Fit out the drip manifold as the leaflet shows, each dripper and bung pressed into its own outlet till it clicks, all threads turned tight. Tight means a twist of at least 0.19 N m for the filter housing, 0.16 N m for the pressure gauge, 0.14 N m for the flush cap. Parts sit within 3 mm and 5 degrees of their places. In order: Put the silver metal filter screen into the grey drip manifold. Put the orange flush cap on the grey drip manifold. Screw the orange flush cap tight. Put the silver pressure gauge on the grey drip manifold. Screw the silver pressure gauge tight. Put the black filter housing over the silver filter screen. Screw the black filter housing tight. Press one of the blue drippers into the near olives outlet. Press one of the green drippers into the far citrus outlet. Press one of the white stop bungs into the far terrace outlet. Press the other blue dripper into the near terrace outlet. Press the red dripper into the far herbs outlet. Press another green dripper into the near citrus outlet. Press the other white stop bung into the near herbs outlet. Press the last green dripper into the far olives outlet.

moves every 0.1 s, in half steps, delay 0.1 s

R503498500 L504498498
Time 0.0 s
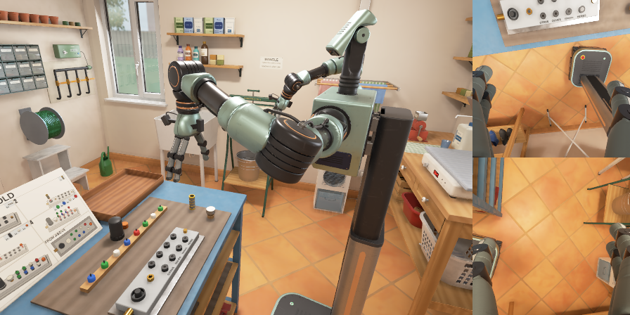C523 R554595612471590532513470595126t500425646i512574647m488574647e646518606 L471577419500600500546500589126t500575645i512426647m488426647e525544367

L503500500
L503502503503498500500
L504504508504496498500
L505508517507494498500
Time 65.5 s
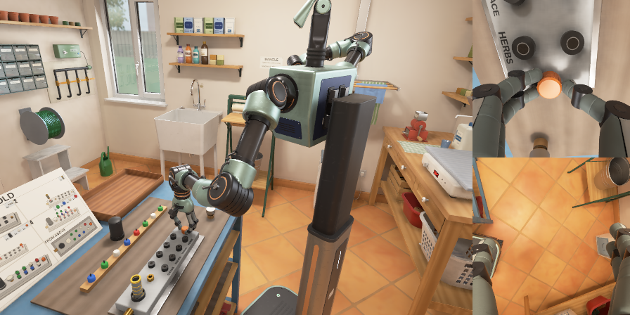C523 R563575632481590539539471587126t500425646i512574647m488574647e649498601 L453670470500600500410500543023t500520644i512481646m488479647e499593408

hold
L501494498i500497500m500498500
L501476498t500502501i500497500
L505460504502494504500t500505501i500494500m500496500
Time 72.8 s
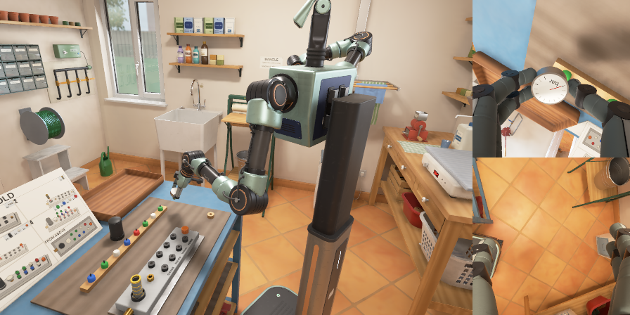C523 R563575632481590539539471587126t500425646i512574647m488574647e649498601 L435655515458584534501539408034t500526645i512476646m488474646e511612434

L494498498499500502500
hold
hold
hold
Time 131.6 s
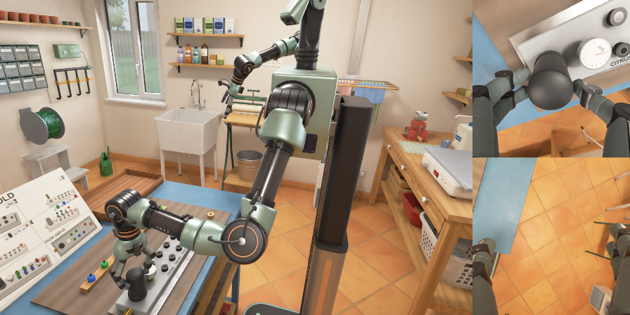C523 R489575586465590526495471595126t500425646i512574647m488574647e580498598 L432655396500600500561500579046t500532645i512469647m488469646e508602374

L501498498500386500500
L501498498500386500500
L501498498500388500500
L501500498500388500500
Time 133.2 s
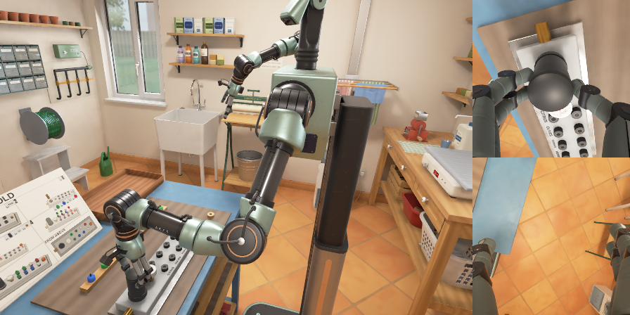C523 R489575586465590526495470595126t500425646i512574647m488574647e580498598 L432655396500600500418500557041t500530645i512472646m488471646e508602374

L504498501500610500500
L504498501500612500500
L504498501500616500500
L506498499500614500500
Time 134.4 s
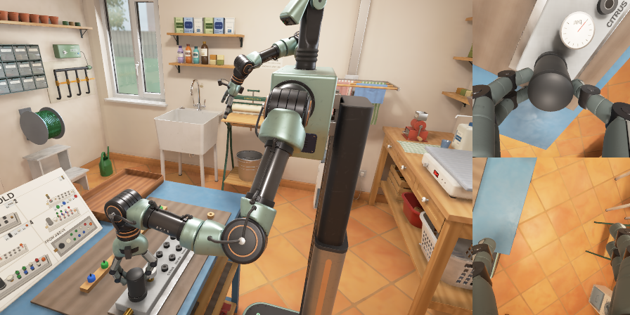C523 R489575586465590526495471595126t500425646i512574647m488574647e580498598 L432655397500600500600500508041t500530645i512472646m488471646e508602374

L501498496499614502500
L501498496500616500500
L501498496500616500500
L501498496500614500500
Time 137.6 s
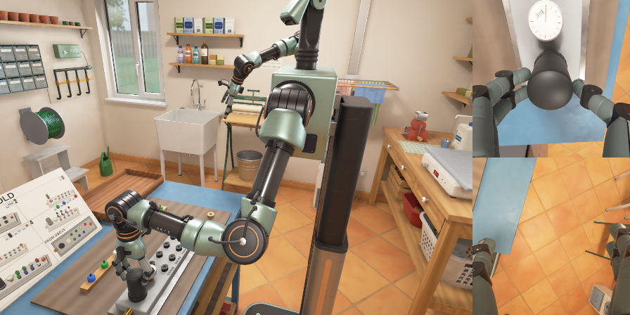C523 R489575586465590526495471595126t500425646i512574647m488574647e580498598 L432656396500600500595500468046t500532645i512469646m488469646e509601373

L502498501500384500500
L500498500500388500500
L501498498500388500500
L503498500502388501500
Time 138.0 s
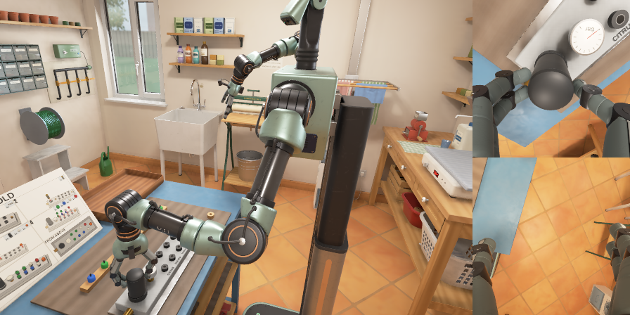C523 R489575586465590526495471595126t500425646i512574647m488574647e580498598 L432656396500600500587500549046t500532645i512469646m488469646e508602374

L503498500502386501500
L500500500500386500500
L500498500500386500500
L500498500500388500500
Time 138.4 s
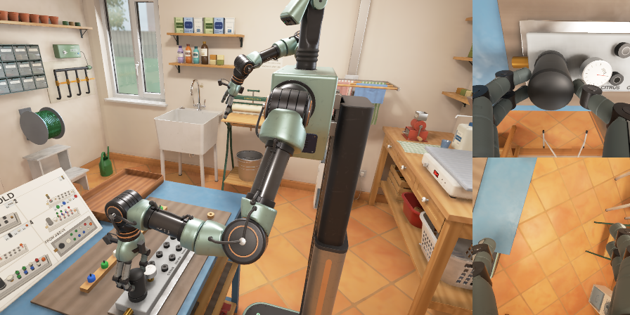C523 R489575586465590526495471595126t500425646i512574647m488574647e580498598 L432656396500600500522500598046t500532645i512469646m488469646e509602374

L501498498500388500500
L501500498500384500500
L503498497500386500500
L501498498500394500500t500496500i500504500m500504500
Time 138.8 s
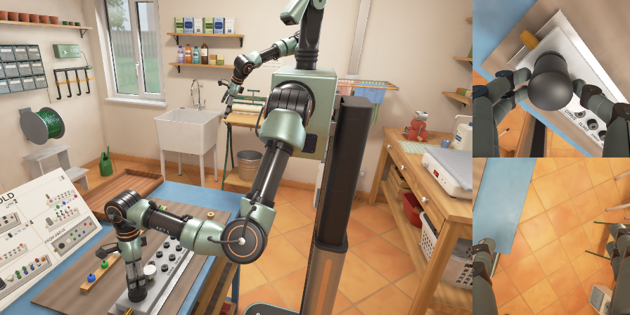C523 R489575586465590526495471595126t500425646i512574647m488574647e580498598 L432656396500600500444500583046t500532645i512470646m488469646e508602374

L501498498500430500500t500500501i500505500
L503500500500472500500t500501500m500505500
Lt500496499i500502499m500502499
Lt500487497i500506499m500507499
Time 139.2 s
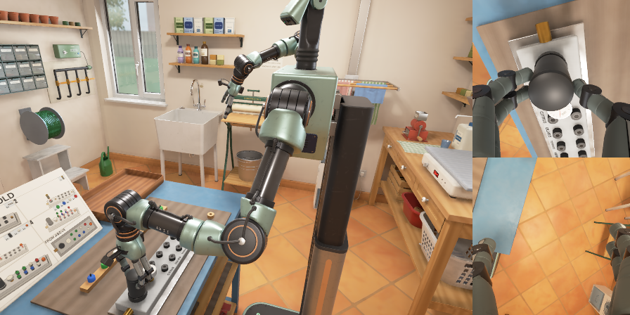C523 R489575586465590526495471595126t500425646i512574647m488574647e580498598 L432656396500600500415500553044t500532646i512472647m488471647e508602374

Lt500480494i500511497m500511497
Lt500480494i500513497m500513497
L503498500500506500500t500481494i500515496m500514496
L503498500502546501500
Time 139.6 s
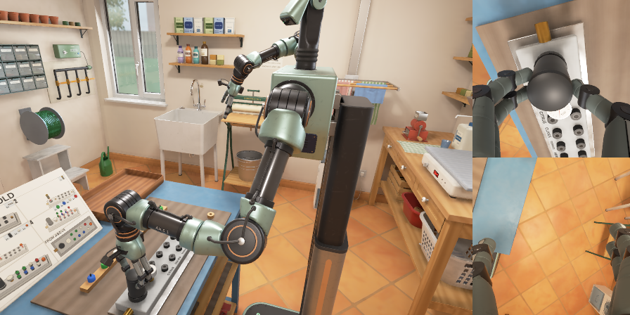C523 R488575586465590526495471595126t500425646i512574647m488574647e580498598 L432656396500600500416500554040t500529645i512472646m488471646e508602374

L503498500502588501500
L503498500500610500500m500514497
L503498500500612500500
L504498498500614500500
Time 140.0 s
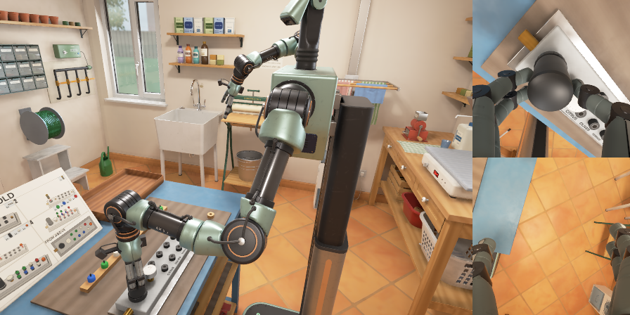C523 R489575586465590526495471595126t500425646i512574647m488574647e580498598 L432656396500600500464500593040t500529645i512472646m488471646e508602374

L504498498500612500500
L504498498500614500500
L504498498502614501500
L504498498502616501500
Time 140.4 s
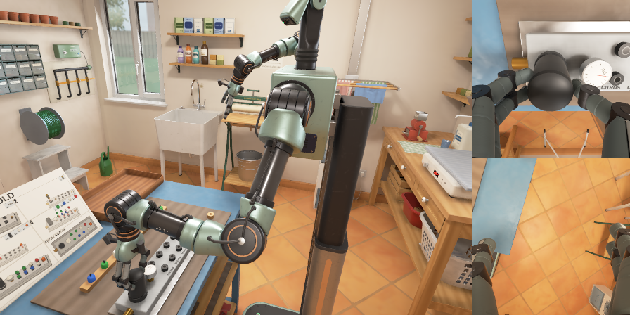C523 R489575586465590526495471595126t500425646i512574647m488574647e580498598 L432656397500600500544500590040t500529645i512472646m488471646e508602374

L503498497500614500500
L503498497500616500500
L503498497500614500500
L503498497500616500500
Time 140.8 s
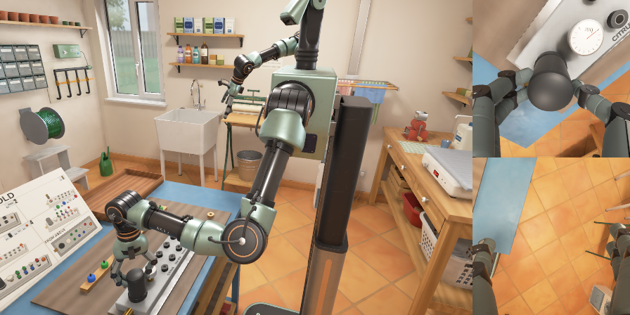C523 R489575586465590526495471595126t500425646i512574647m488574647e580498598 L432656396500600500596500528040t500529645i512472646m488471646e509602374

L501498496500612500500
L501498496500614500500
L501498496500614500500
L501498496500616500500
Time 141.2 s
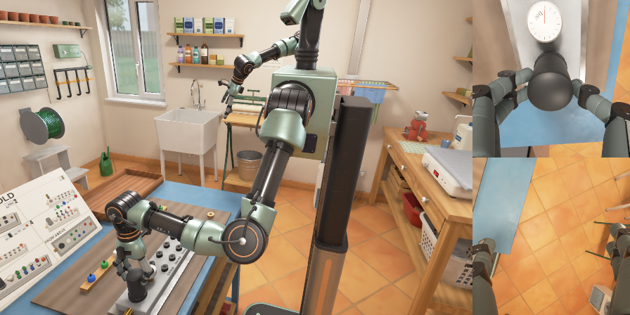C523 R489575586465590526495471595126t500425646i512574647m488574647e580498598 L432656396500600500586500449040t500529645i512472646m488471646e509602374

L500498497500616500500
L500498497500616500500
L500498497500612500500
L500498497499614502500
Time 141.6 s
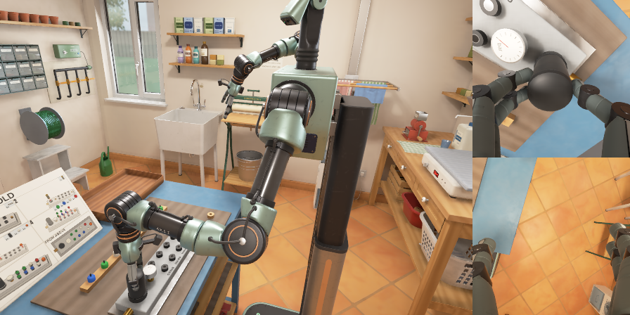C523 R489575586465590526495471595126t500425646i512574647m488574647e580498598 L432656396500600500519500402040t500529645i512472646m488471646e509602374

L498498499499614502500
L500498500500616500500
L500498500500614500500
L500498500500616500500
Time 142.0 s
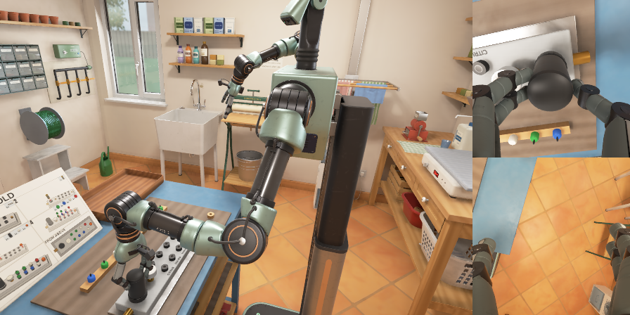C523 R489575586465590526495471595126t500425646i512574647m488574647e580498598 L432656396500600500441500419040t500529645i512472646m488471646e508602374

L500498500500616500500
L502498501500614500500
L502498501502608501500t500486497i500511498m500511498
L502498501502568501500t500495499i500504499m500504499
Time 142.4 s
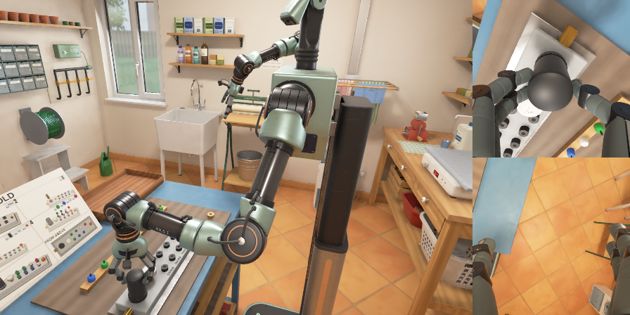C523 R489575586465590526495471595126t500425646i512574647m488574647e580498598 L432656396500600500401500489040t500529645i512472646m488471646e508602374

L503498500499520502500t500501500i500499500m500499500
L503498500499458502500t500502500i500498500m500498500
L503498500500412500500i500498500m500498500
L501498498500390500500
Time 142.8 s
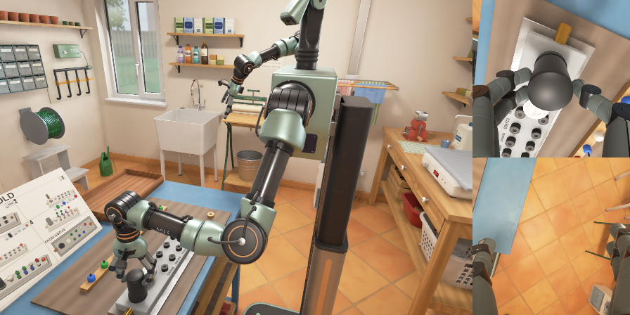C523 R489575586465590526495471595126t500425646i512574647m488574647e580498598 L432656396500600500401500488045t500532645i512470646m488469646e508602374

L503498497500386500500
L504498498500386500500
L503498500500384500500
L503500500502386501500
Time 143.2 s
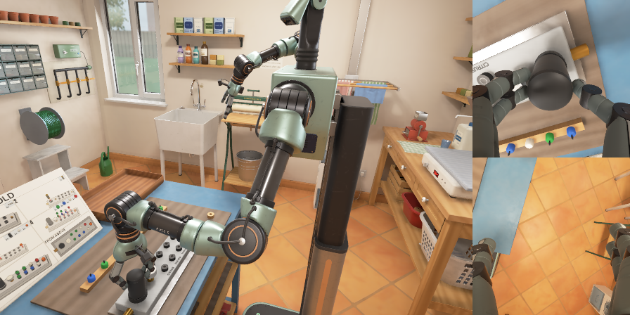C523 R489575586465590526495471595126t500425646i512574647m488574647e580498598 L432656396500600500442500419046t500532645i512469646m488468646e508602374

L503500500502386501500
L504498498500388500500
L501496498500384500500
L501498498500386500500
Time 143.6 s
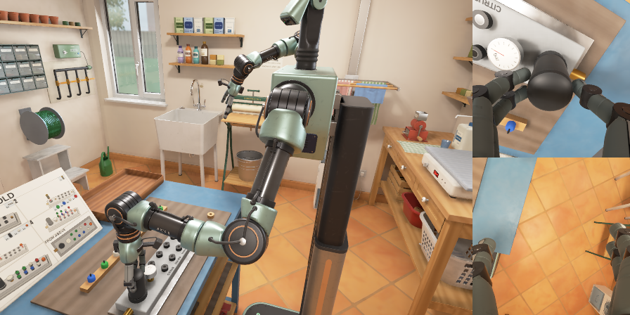C523 R489575586465590526495471595126t500425646i512574647m488574647e580498598 L432656396500600500521500402046t500532645i512469646m488468646e509602374

L503498500500388500500
L503498500500388500500
L503498500502386501500
L503500500502384501500
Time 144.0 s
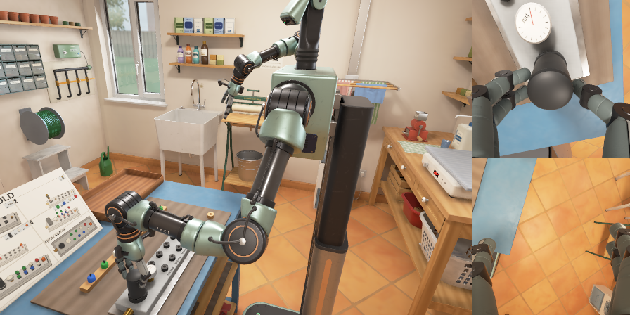C523 R489575586465590526495471595126t500425646i512574647m488574647e580498598 L432656396500600500586500449046t500532645i512469646m488468646e509602374

L503498500500384500500
L502498501501386498500
L500498500500388500500
L500498500500388500500
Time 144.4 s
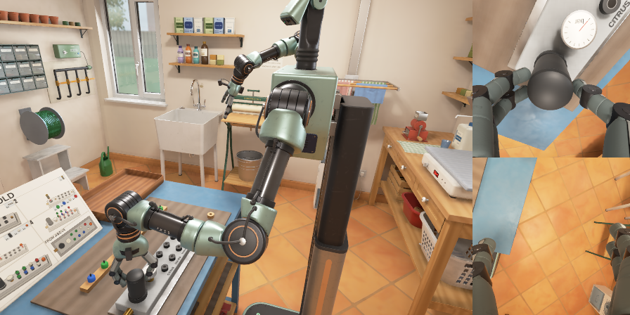C523 R489575586465590526495471595126t500425646i512574647m488574647e580498598 L432656396500600500595500530046t500532645i512469646m488468646e509602374

L503498500500386500500
L503498500500386500500
L501500498500388500500
L500498500500386500500
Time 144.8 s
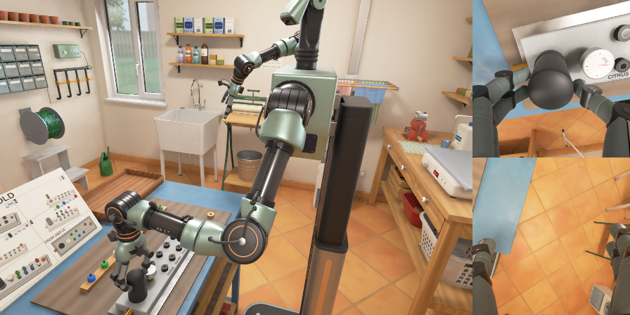C523 R489575586465590526495471595126t500425646i512574647m488574647e580498598 L432656396500600500543500590046t500532645i512469646m488468646e509602374

L500498500500384500500
L501498498500384500500
L501500498500386500500
L501498498500388500500
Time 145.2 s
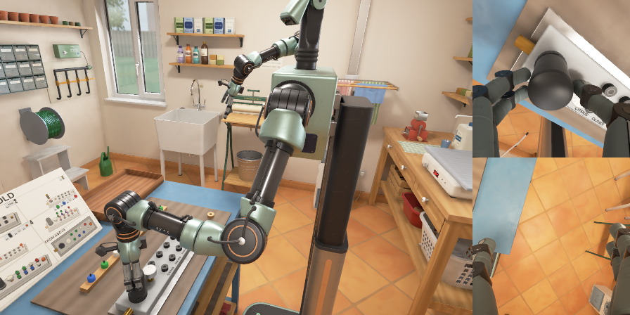C523 R489575586465590526495471595126t500425646i512574647m488574647e580498598 L432656396500600500461500592046t500532645i512469646m488468646e508602374

L501498498500394500500i500504500m500504500
L501498498500430500500i500505500m500505500
hold
Lt500496500i500502500m500502500
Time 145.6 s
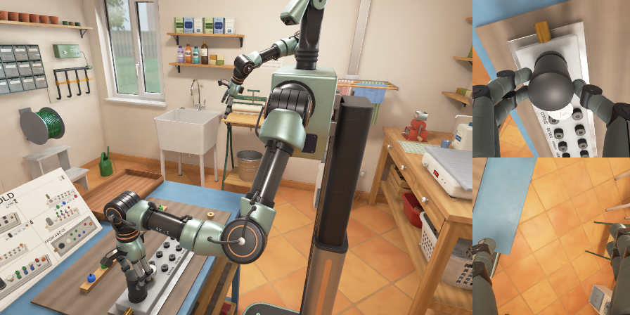C523 R489575586465590526495470595126t500425646i512574647m488574647e580498598 L432656396500600500415500553044t500532645i512471647m488470647e508602374

L502498501499506502500t500489497i500506498m500507498
L502498501499546502500t500482495i500512497m500512497
L503498500500588500500t500481494i500513496m500514496
L504498501500610500500i500514496m500515496
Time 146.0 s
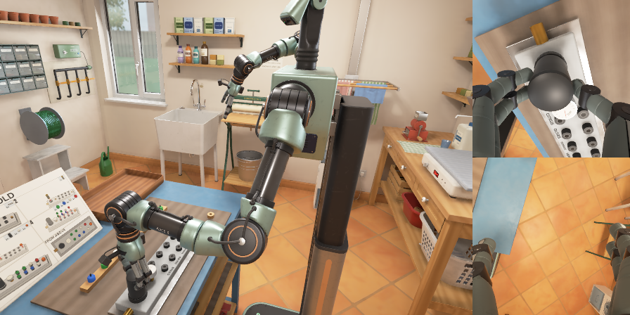C523 R489575586465590526495471595126t500425646i512574647m488574647e580498598 L432656396500600500429500571041t500530645i512472646m488471646e508602375

L504498501500612500500
L504498501500614500500t500482495
L504498498500616500500
L504498498500616500500
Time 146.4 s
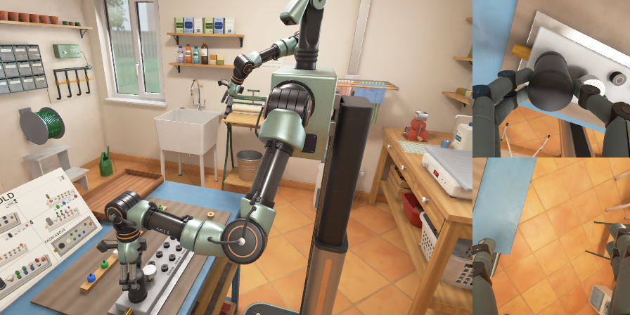C523 R489575586465590526495470595126t500425646i512574647m488574647e580498598 L432657396500600500504500600041t500530645i512472646m488471646e508602375

L504498498500614500500
L504498498500614500500
L504498498500606500500
L503498497500568500500
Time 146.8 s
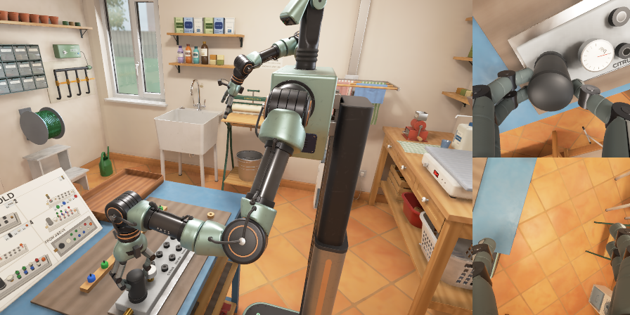C523 R489575586465590526495471595126t500425646i512574647m488574647e580498598 L432657396500600500576500565041t500530645i512472646m488471646e509602374

L503498497500528500500
hold
hold
L503498497500522500500
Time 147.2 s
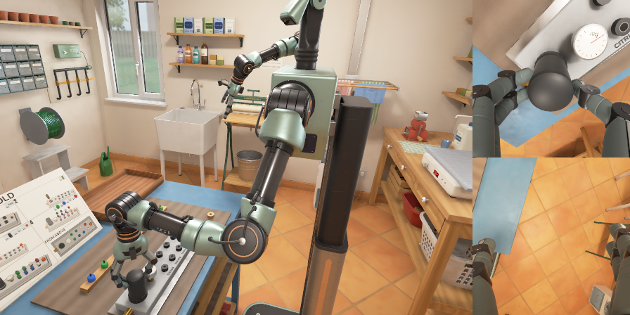C523 R489575586465590526495471595126t500425646i512574647m488574647e580498598 L432657396500600500588500548041t500530645i512472646m488471646e509602374

L503498497500544500500
L503498497500552500500
L503498497500550500500
L503498497500534500500
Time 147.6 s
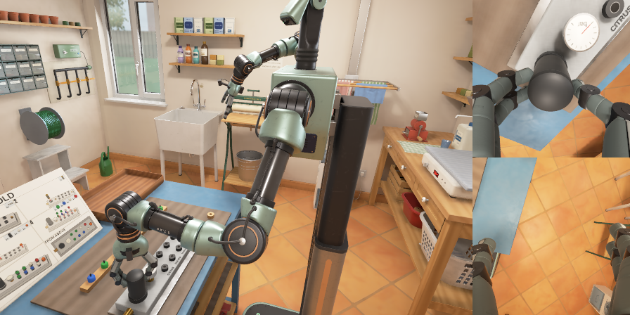C523 R489575586465590526495471595126t500425646i512574647m488574647e580498598 L432657396500600500598500520041t500530645i512472646m488471646e509602374

hold
hold
L503498497500516500500
L503498497500530500500
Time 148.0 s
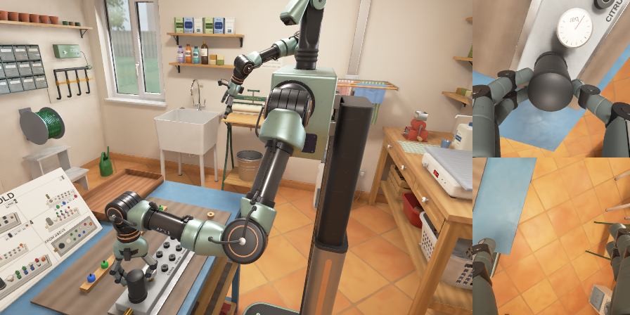C523 R489575586465590526495471595126t500425646i512574647m488574647e580498598 L432657396500600500600500509041t500530645i512472646m488471646e509602374

L503498497500524500500
hold
L501498496500504500500
hold
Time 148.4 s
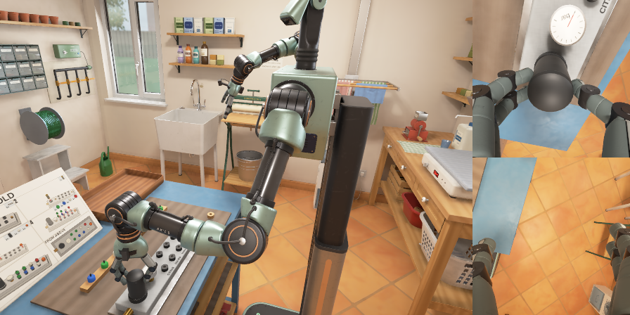C523 R489575586465590526495471595126t500425646i512574647m488574647e580498598 L432657397500600500600500496041t500530645i512472646m488471646e509602374

hold
Lt500486497i500511498m500511498
Lt500495499i500504499m500504499
Lt500501500i500499500m500499500
Lt500502500i500498500m500498500
Lt500503500i500497500m500497500
L503498497t500503500i500497500m500497500
hold
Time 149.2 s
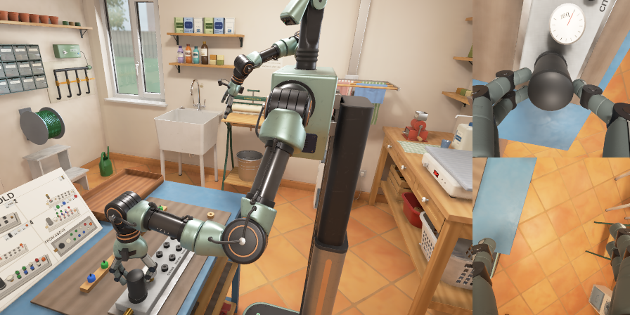C523 R489575586465590526495471595126t500425646i512574647m488574647e580498598 L432657396500600500600500495046t500533645i512470646m488469646e509602374

Lt500501500
L502494501i500498500m500499500
L503474500t500501500m500499500
L502454501500500503500t500496500i500504500m500504500
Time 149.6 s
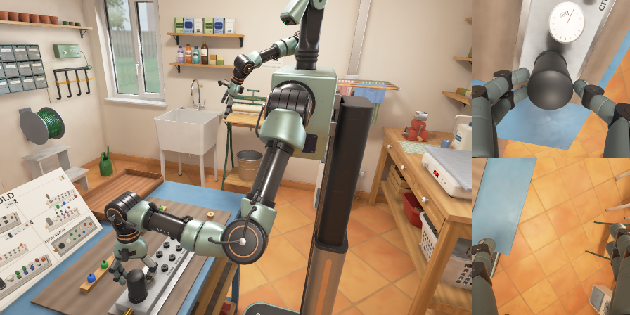C523 R489575586465590526495471595126t500425646i512574647m488574647e580498598 L432656396500600500600500495050t500534645i512468646m488467646e509602374

L499448507501498511500t500493500i500507500m500507500
L500456516499498523500t500495500i500503500m500503500
L500472526501498537500i500502500m500502500
L499486533502496548500t500495500i500504500m500504500
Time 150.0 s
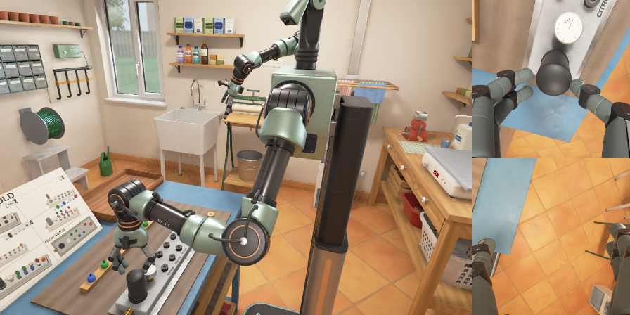C523 R489575586465590526495471595126t500425646i512574647m488574647e580498598 L432647398492600500600508496041t500529645i512472646m488471646e510599369

L498494537505494553500
L496498540507494555500i500504500m500504500
L496502543510496554500t500496499i500503499m500503499
L492504548514496553500t500489497i500508498m500508498
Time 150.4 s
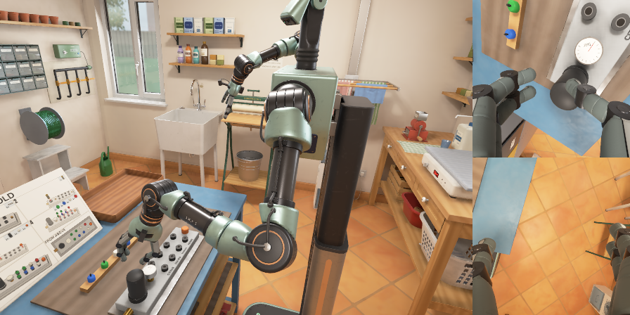C523 R489575586465590526495471595126t500425646i512574647m488574647e580498598 L430645405456590502590544500033t500525645i512475646m488475646e524599365

L489506555519496546500t500497500i500502500m500502500
L488508560521498538500t500493498i500506499m500506499
L489510555518500525500t500506502i500497502m500497502
L491510542514500511500
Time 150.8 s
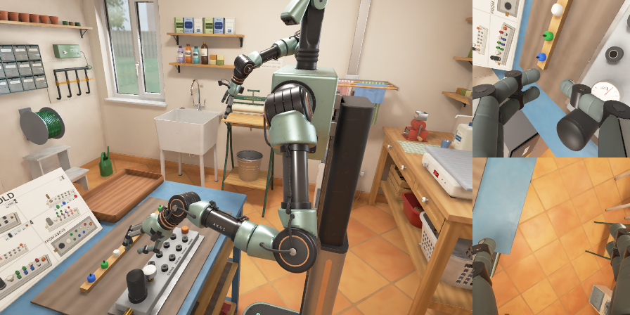C523 R489575586465590526495471595126t500425646i512574647m488574647e580498598 L427646417429570510570570510022t500519644i512480645m488479645e539607376

L494506523509500505500m500497501
hold
hold
hold
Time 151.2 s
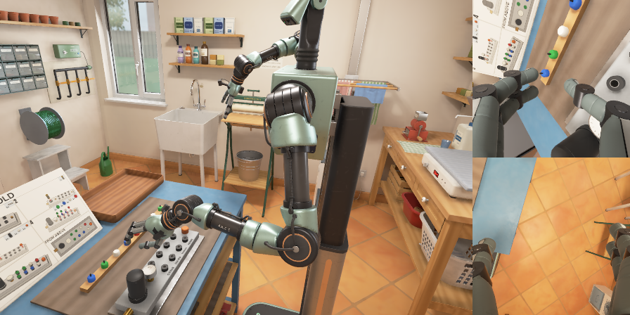C523 R489575586465590526495471595126t500425646i512574647m488574647e580498598 L425648424425565514566573515029t500524646i512477647m488477647e542610383

hold
hold
B500499495
B502496481
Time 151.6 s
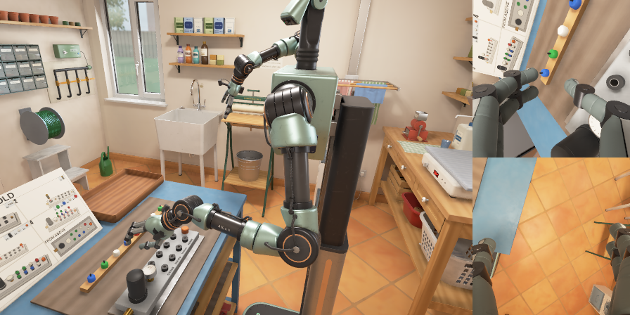C523 R489575586465590526495471595126t500425646i512574647m488574647e580498598 L425648423425565515566573515030t500524646i512477647m488477647e542610383

B503492463
B504488449
B504487444
B505487447
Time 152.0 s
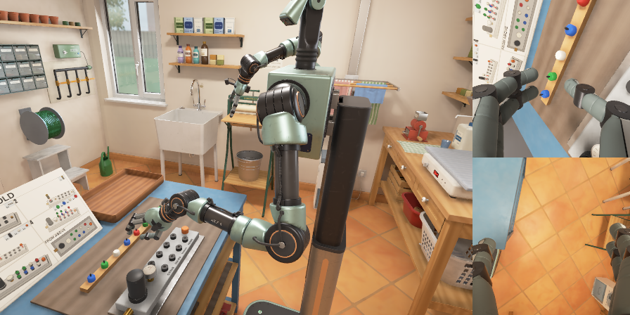C523 R500575595468590529503470595126t500425646i512574647m488574647e592498599 L421648439427565522568573509030t500524646i512477647m488477647e534610388

B504491460
B502495479
hold
hold
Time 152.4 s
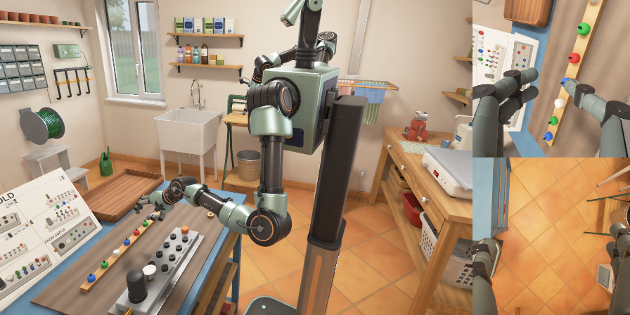C523 R516576609471590532515471595126t500425646i512574647m488574647e608498600 L419647463430565530568573500030t500524646i512477647m488477647e524610398

hold
hold
hold
hold
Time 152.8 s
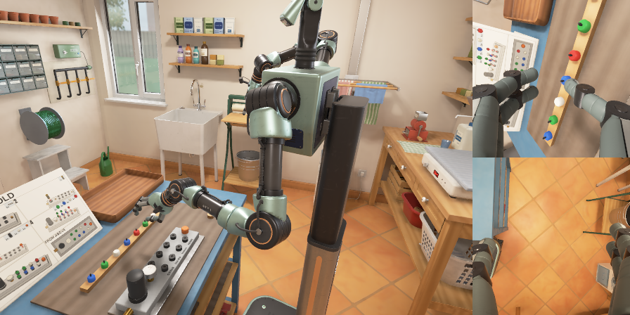C523 R516575606472590533515470594126t500425646i512574647m488574647e607498599 L419648461430565530568573500030t500524646i512477647m488477647e524610397

hold
hold
hold
L489498478502494501500
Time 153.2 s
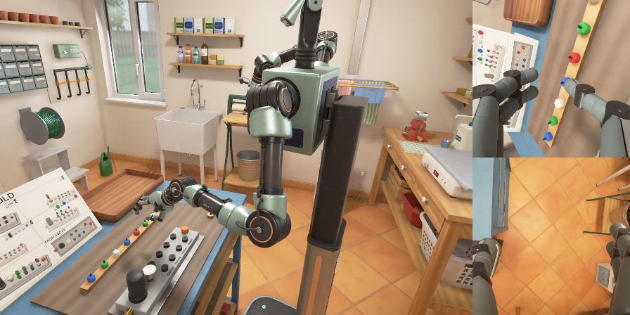C523 R516575608471590532515471594126t500425646i512574647m488574647e607498600 L419648462430565530568573500030t500524646i512477647m488477647e524610397

L478500461504486501500
L466510444507478501500
L456520431510468498500
L449528420514460486500
